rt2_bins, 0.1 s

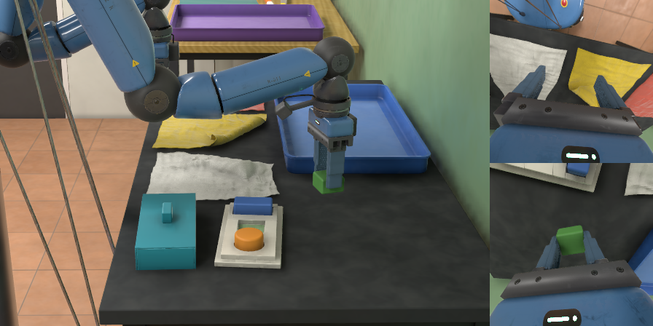R 542 -204 91, 0 0 -100, -12 99 0, 45. L 277 202 139, 4 0 -100, 16 99 0, 94. Base. Camera 118 -1513 673, 19 91 -38, 98 -20 1

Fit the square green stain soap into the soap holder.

0 112 124 128 128 127 117 161 128 128 128 128 128 128 0 128 128 128
